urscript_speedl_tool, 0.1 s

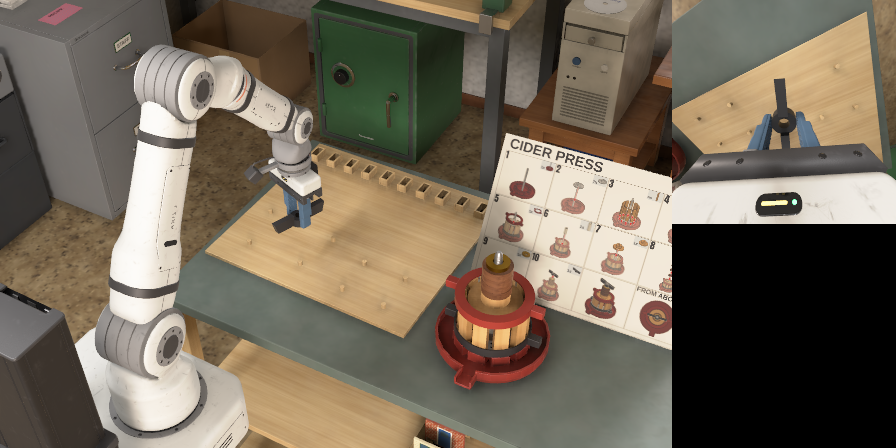R -132 1178 1404, 0 100 0, -62 0 79, 34. Base. Camera 1303, -3 65 76, 100 5 0

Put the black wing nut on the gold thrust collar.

speedl(in_tool([-0.084, -0.213, -0.080, 0.04, 0.02, 0.47]), a=5)
rq_move(255)
set_base([0.000, 0.000, 0.00])
